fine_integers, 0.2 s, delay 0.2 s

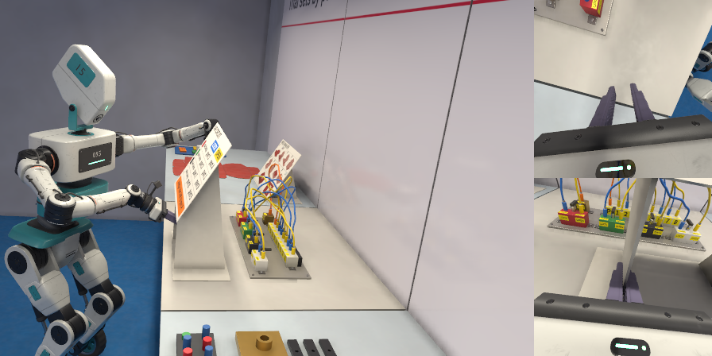R 574 20 60, 76 45 -47, 51 -86 -1, 3. L 464 421 140, 10 -8 -99, -58 -81 0, 32. Base. Camera 1357 -1567 752, -29 92 -25, 94 32 11
57433,1950,5986,-23963,-6519,-14288,287,46441,42113,14031,29425,-9500,1898,3159,0,0,0

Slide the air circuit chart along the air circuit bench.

56560,3888,5719,-23954,-6488,-14404,4287,46419,42107,14036,29421,-9496,1904,3159,17,0,1
